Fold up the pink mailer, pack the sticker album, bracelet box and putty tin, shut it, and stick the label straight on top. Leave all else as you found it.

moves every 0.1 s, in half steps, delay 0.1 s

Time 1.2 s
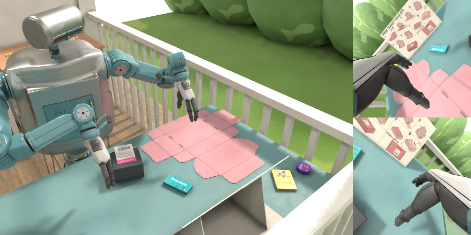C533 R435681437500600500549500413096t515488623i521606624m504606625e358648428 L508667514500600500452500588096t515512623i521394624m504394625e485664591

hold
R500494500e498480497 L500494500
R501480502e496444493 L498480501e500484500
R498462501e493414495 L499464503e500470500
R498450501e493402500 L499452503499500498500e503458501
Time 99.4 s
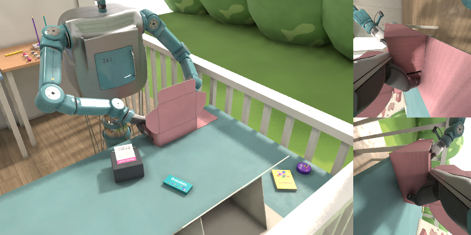C533 R468709524542574448579497561003t515547622i520565624m504565624e374640500 L517712560539571441583500555000t515464624i521451625m504449624e505657666

hold
R494534494
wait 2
R495534496t503517492i500489497m500494498
R498536497t501500500i500499500m500499500
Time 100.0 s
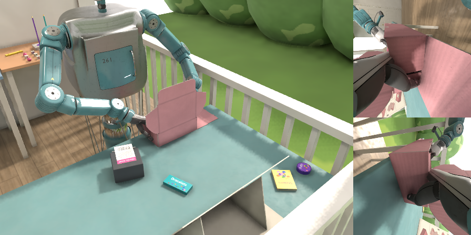C533 R468709524542575449580497560003t514547622i520565624m504565624e374641500 L517712560539571441583500555000t515464624i521451625m504449624e505657666

Rt500499500i500501500m500501500
R497534495t501500499i500502500m500502500
R496530493t501501499i500503500m500503500
R496530493t502501499i500504500m500504500
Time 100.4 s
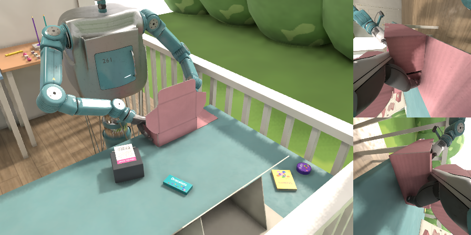C533 R469710525541576450580497560009t512541623i520566624m504566624e375641500 L517712560539571441583500555000t515464624i521451625m504449624e505657666

Ri500502500m500501500
Ri500499500m500499500
Rt503503498i500497500m500497500
Rt503504498i500496500m500496500
Ri500495500m500496500
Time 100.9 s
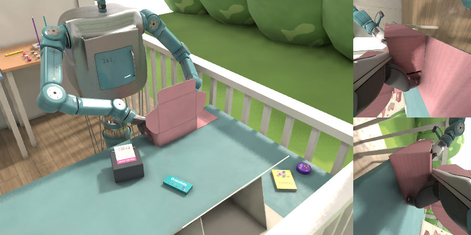C533 R469710525540577451580497560012t513540623i520567624m504567624e376640500 L517712560539571441583500555000t515464624i521451625m504449624e505657666

R495532491t502505499i500496500
R495534491
Rt502506498
hold
Rt502507498i500498500
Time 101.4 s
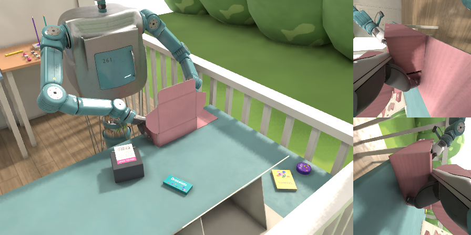C533 R469711525540577451580497560008t514540623i520562624m504563624e376640500 L517712560539571441583500555000t515464624i521451625m504449624e505657666

hold
Rt502508498i500498499
R495526491
R495520491t502508497
R495514491t502508497
R496508493t502509497i500497499
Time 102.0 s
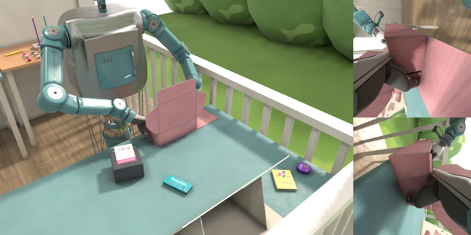C533 R469710525539577450580498560007t514541623i520563624m504563624e376640500 L517712560539571441583500555000t515464624i521451625m504449624e505657666

R498502492
R497496495i500496499 Lt502489497m501503499
R498490497t500508497
R501486497
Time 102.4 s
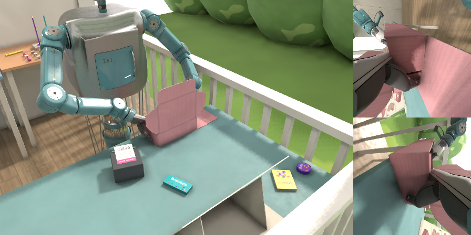C533 R468709525540576448580499560006t516542623i520563624m504564624e376640500 L516712560539571441583500555000t515463624i521450625m504449624e505657666

R501490497i500495499
Rt499508496
Rt498508496m501499499
Ri500495498
Rm500498499
Rt498508496i500495498
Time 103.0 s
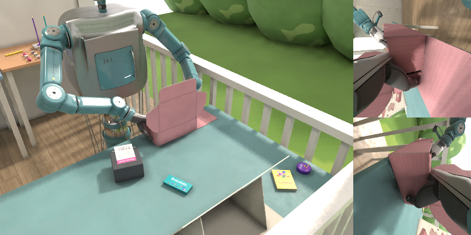C533 R469708524540575447580499560006t515542622i521562624m504563624e375640500 L516712560539571441583500555000t515463624i521450625m504449624e504657666

hold
Rt499501500i500499500m500501501
Rt501507498i500495499m501498500
Rt503516494i500489497m501495499
Rt502513495i500491497m500496498
Rt502511496m500497499
hold
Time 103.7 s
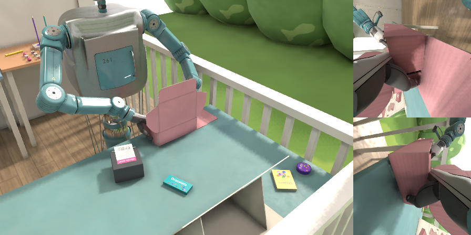C533 R469708524541574447580499560005t516543622i521562624m504563624e375640500 L516712560539571441583500555000t515463624i521450625m504449624e504657666

Rt501512495m500496499
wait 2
Ri499491497
hold
Rt502515494i499489497m500495498
Rt502517493i500488496
Rt503519491i500486495m500494497
R498504497t502513495i500491497m500496499
R495510496t501512495i499491497
R495512496t501513495i499490497
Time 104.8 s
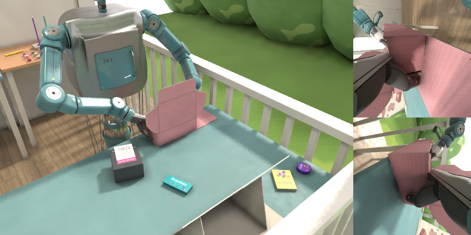C533 R468708524541574447580499561004t516543622i522562625m504563625e375640500 L516712560539571441583500555000t515463624i521450625m504449624e504657666

R496514498t502515493i499488496m500495498e498502501
R498516497t502518492i499486495m500494497
R498522497t503519491
R495526496i499486495 Lt503490497m500503498
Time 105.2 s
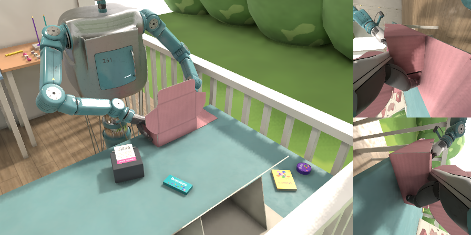C533 R468709524542574447579498561004t515543622i521562625m504562624e375640500 L516712560539571441583500555000t515463624i521450625m504449624e504657666

R495530496t503519491m501494498
hold
hold
hold
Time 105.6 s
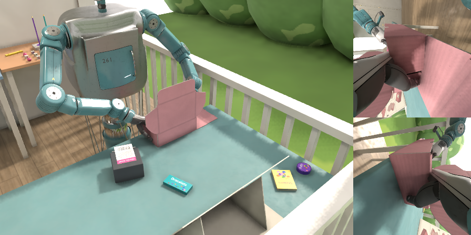C533 R468710524541575448580498560004t514543622i520561624m504562624e375641500 L516712560539571441583500555000t515463624i521450625m504449624e504657666

R497530495t502510496i500493498m500497499
Rt501500500i500499500m499500500
R496530493t500499500i500501500m500501500
R496530493t501499500i500502500m500502500
R495530491t501499500i500503500m500503500
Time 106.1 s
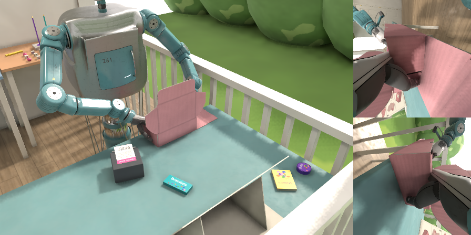C533 R469710525541576450579497561008t513540623i520562625m504563624e375640500 L516712560539571441583500555000t515463624i521450625m504449624e504657666

Rt501499500i500503500m500503500
Rt501499499i500502500m500501500
Ri500499500m500499500
Ri500497500m500497500
R494530490m500498500
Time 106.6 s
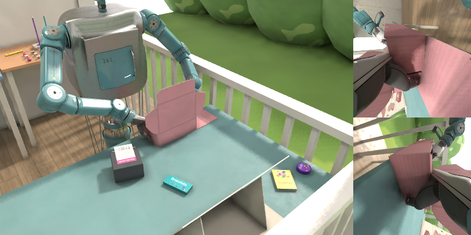C533 R469711525540577451579497561012t513538622i520565625m504565624e376640500 L516712560539571441583500555000t515463624i521450625m504449624e504657666

R494534490
hold
hold
Rt500501500
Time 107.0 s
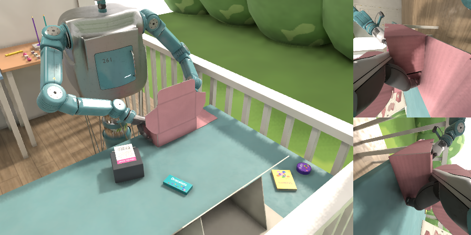C533 R469711525540577451580497561010t513537622i520562625m504563624e376640500 L516712560539571441583500555000t515463624i521450625m504449624e504657666

hold
Rt502494502i501500501m500500501
R494530490i501498501m500497501
R494528490i501497501
R495524491i500495500m500496500
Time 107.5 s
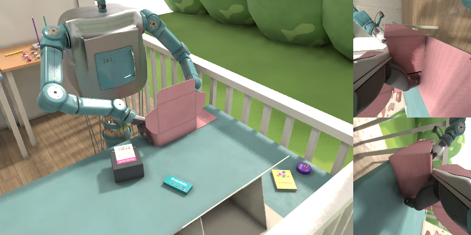C533 R469711525540578451580498560014t515533624i521561626m504562625e376640500 L516712560539571441583500555000t515463624i521450625m504449624e504657666

R497522490i500499499m500498500
R498520492t500504499i500496498m500499499
R498518492t501511497i499493497m500497498
Rt501517495i499489497m500495498
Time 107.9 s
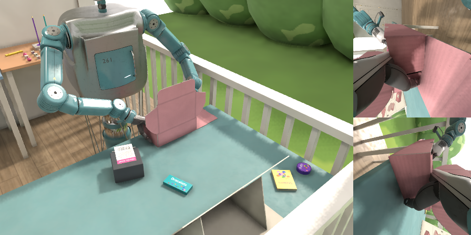C533 R469711525540577450579498561011t515534624i521560625m504560625e376640500 L516712560539571441583500555000t515463624i521450625m504449624e504657666

R496518493t501514495i499489496m500495498
Rt501512495i500489496
Rt501513495m500495498
hold
R496518493
Lt503493498i500504499m500502499
L500506500t501497500i500501500m500501500
Lt500501500i500499500m500499500
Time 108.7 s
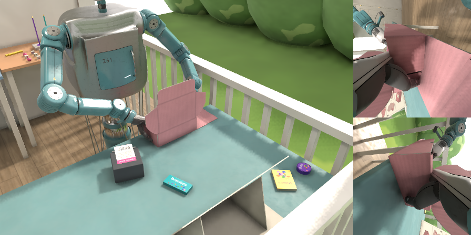C533 R469711525541576450579498561004t516538623i522557625m504558624e376640500 L516712560539571441583500555000t515463624i521450625m504449624e504657666

L500504500t500501500i500498500m500499500
L499502498t500502500i500498500m500498500
L499500498i500497500m500497500
L499494498t500505500i500491500m500493500
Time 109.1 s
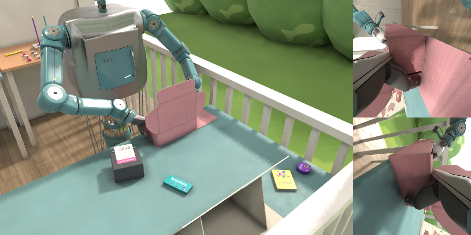C533 R469711525541576450579498561004t516538623i522557625m504558624e376640500 L516712560539571441583500555003t515466625i521449625m504447624e505657666

L499476498t500509500i500483500m500489501
L499456498t500507500i500487500m500490501
L501442497503498505500t500503500i500493500
L498438497508496509500m500497500
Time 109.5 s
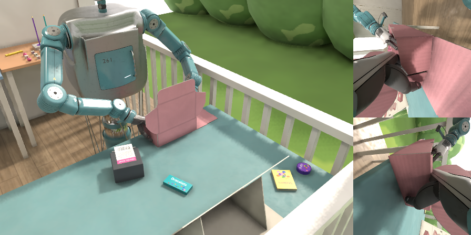C533 R469711525541576450579498561004t516538623i522557625m504558624e376640500 L516706560539571441583500555022t515473625i521435625m504437625e506655667

L494436494517490518500
L491434492524486526500
L485434486529484530500
L473440476531486531500
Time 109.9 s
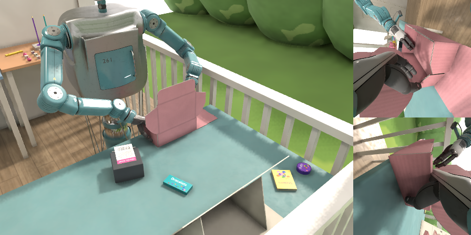C533 R469711525541576450579498561004t516538623i522557625m504558624e376640500 L514693559533581452579504561024t515473625i521433625m504434625e511652665

L452456461528492525500
L433474446526498517500
L422486436524502514500
L418492434519504512500
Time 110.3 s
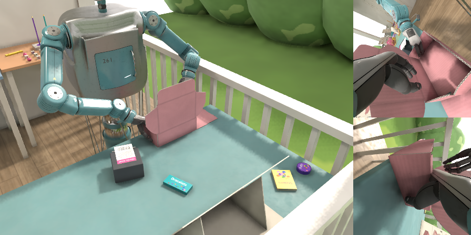C533 R469711525541576450579498561004t516538623i522557625m504558624e376640500 L504683553520594473575504567024t515473625i521433625m504434625e516655648

L419500431512504509500e471528397
L419510431507502505500
L423516434504500502500
L431520440
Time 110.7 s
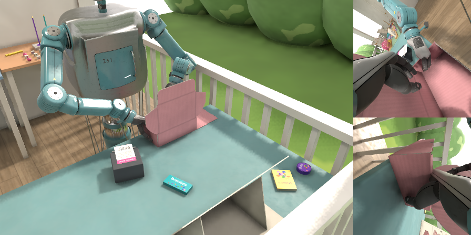C533 R469711525541576450579498561004t516538623i522557625m504558624e376640500 L486683538513598483576501565024t515473625i521433625m504434625e510661625

L447530452
L465536467
L483524482
hold
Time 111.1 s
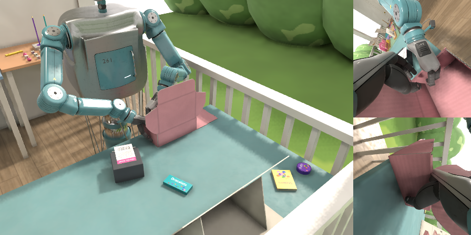C533 R469711525541576450579498561004t516538623i522557625m504558624e376640500 L474689528513598484576501565024t515473625i521433625m504434625e503664615

hold
hold
L504510502
L506518503
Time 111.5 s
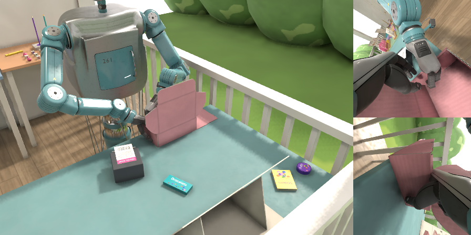C533 R469711525541576450579498561004t516538623i522557625m504558624e376640500 L473690528513598483576501565024t515473625i521433625m504434625e502664615

L505520504
L503514501
L502512499
L502516499
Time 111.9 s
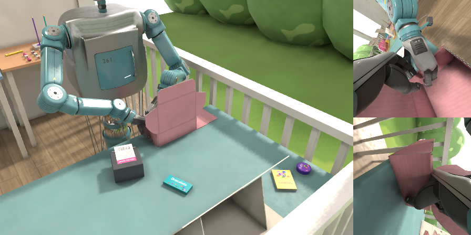C533 R469711525541576450579498561004t516538623i522557625m504558624e376640500 L474693528512598483576502565024t515473625i521434625m504434625e502665617

L503518501
L503522501i500499501
Li500498502
Li500497502
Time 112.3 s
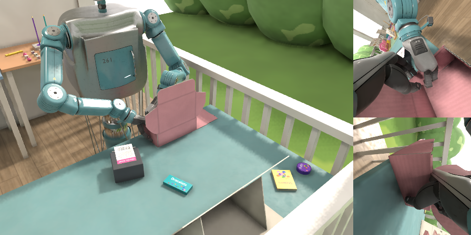C533 R469711525541576450579498561004t516538623i522557625m504558624e376640500 L473693528511598482576503565023t515473625i521436624m504434625e502665617

Li500496502
Li500495502
Rt501510497i499492497m501497499 Li500494502
R497516495t500503499i500497499m500499500
R497514495t500499500i500501500m500501500 Li501493502
R498512497t500499500i500501500
R500510496t500498500i500502500m500502500 Li501492502
R501508497 L505524501
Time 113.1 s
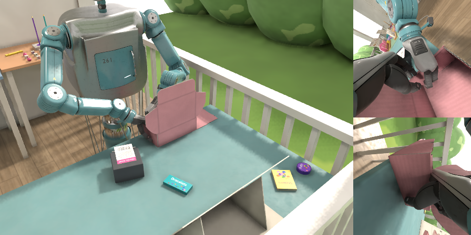C533 R469710525541576449579498561008t516537623i522560625m504560625e376640500 L473693528511598482576504565023t515473625i521437625m504434625e502665617

R500506500 L506526503i501491502
L506530503
L508530502i501490502
hold
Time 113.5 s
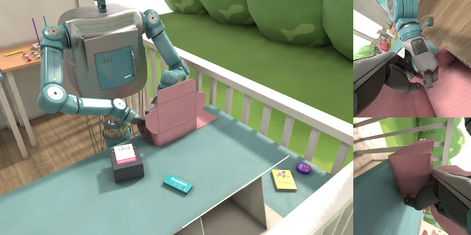C533 R469710525541575448579498561010t516535623i522560625m504561625e376641501 L474693528511598481576504565023t515473625i521436625m504434625e502665617

L506530503i501490502
Li501490502
hold
Rt499499501i499498500m500498500 L506530503
Rt499501501i499496500m500496500 Li501490502
Rm500496500
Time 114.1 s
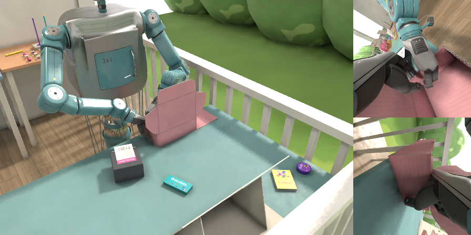C533 R469710525541575448579499561011t516535623i522560625m504561625e376641501 L474693528511598481576504565024t515473625i521434625m504434625e502665618

Rt500503500i500499500m500496500 Li501490503
R499508498t501506498i500496498m500498499 Li501491503
Rt502521492i499486495m501494497
Rt504534483i498477489m501489494
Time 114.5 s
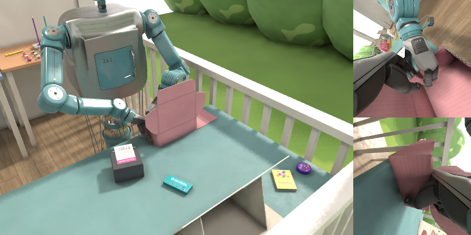C533 R469710525541575448579499561006t515536624i521557625m504557625e376641501 L474693528511598481576505565025t515473625i521432626m504434625e502665618

Rt505537480i498476488m501488494
Rt505537479i498476487m501487493 Li501494501
hold
Rm500487494
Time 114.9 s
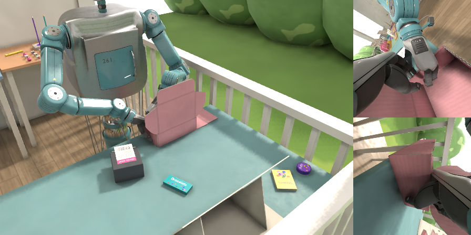C533 R469710525541575448580499561003t516538623i521556625m506556624e376641501 L474693528510598481576505565025t515473625i521431626m504434625e502665618

Li501495501
Li501496501
hold
Li500497501
hold
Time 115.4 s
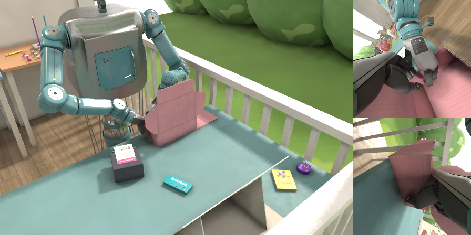C533 R469710525541575448580499561003t515538623i521556625m505556625e376641501 L474693528510598481576505565025t515473625i521432626m504434625e502665618

hold
Rt504531484i499480490m500490494 Li501498502
Rt503524489i499484493m500492496
Rt502518493i500488495m500494497
Rt502514495i500490497m500495498
Rt502512496i500492497m499496498 Li501497501
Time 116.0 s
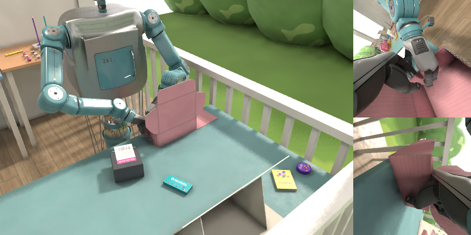C533 R469710525541575448580499560004t515537624i521556625m505557625e376641501 L474693528510598481576505565025t515473625i521433626m504434625e502665618

Rt502511497i499493498
Rt501510497i499494498m500497499 Li501498500
Rt501509497i499495498
Rt501507498i500496499m500498500
R498504497t500502499i500499499m500499499
R497500495t500499500i501500500m500500499
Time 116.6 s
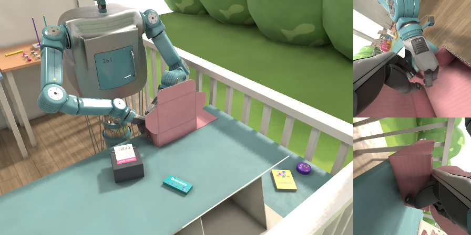C533 R469710525541575448580499561005t515536624i521557625m504557625e376641501 L474693528510598481576505565025t515473625i521433625m504434625e502665618

R497498495i500501500m500501499
R495496496t500498500i500501500m500501500 Li501499501
R494496494t500498500m500501500
R496500493
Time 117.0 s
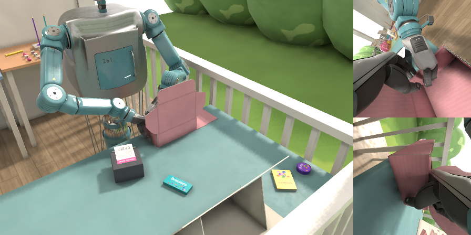C533 R468709525541574447579499561010t515535624i521560626m504560626e375641500 L474693528510598481576505565025t515473625i521433625m504434625e502665618

R496502493m500499499
Rm500498498 Li500500501
R496502493i499496498m500497498
R496504493m500496498
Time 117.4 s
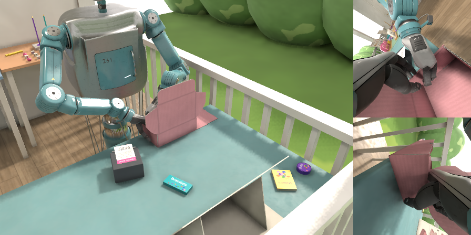C533 R468709524542574447579499561014t515534624i521562626m504563625e374640500 L474693528510598481576505565025t515473625i521433626m504434625e502665618

R496506493i499495498
R496508493i500494498m500495498
R496512493i500493498m500494498
R496514493 Li501501500
Ri500493498m500494498
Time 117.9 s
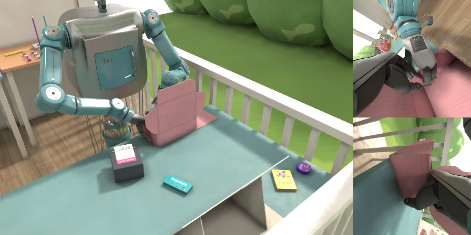C533 R468709524542574448579498561013t515534624i521562625m503562625e374641500 L474693528510598481576505565025t515473625i521433626m504434625e502665618

Ri500493498m500494498
hold
Ri500493498m501494498
Rm501494498
R497510495i499493498 Li501502501
R501508497i499492498m501494498
R502504499m501494498
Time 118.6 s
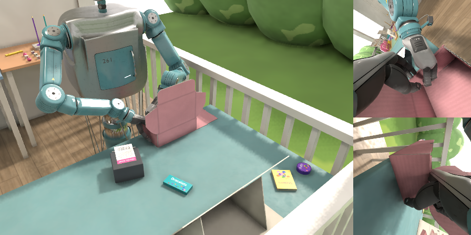C533 R468709525542574448579498561011t515534624i521560625m503560625e374641500 L474693528510598480576505565025t515473625i521433625m504434625e502665618

R503502501 Li500501500
L506524506
Ri500496498 L506518506
R499502498i500497499m500498499 L506512506
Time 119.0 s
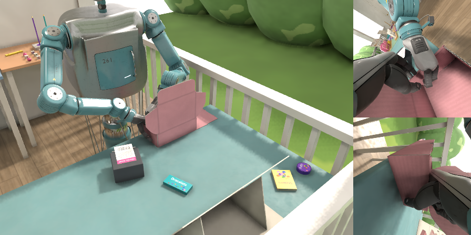C533 R469709525542574447579499561008t515534624i521557625m504557624e375641501 L474693528511598481576505565024t515473625i521433625m504434625e502665618

Ri500498499m500499499 L505508504
Rm500500499 L505508504i501503500
Ri500499499 L504508502i501504499
Ri500499500m500501500 Li500505499
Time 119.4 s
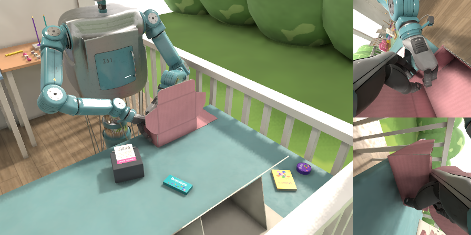C533 R469709525542574447579499561008t515534624i521557624m504557624e375641501 L474693528512598482576503565026t515473625i521431626m504434625e502665617

Ri500499500 Li500506499
Ri500499500
Ri500499500m500500501 L504506502i500507499
R502504499i500499500m500501501 L504504502
R503504501i499500500 L502502503
Ri500500499 L502500503i500508498
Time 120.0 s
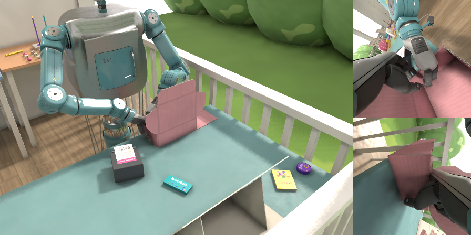C533 R469710525541574447579499561010t515534624i521558625m504559625e375641501 L474693528512598483576502565025t515473625i522432626m504434625e502664617

hold
Li500499500
Ri500499500 Li500495501
hold
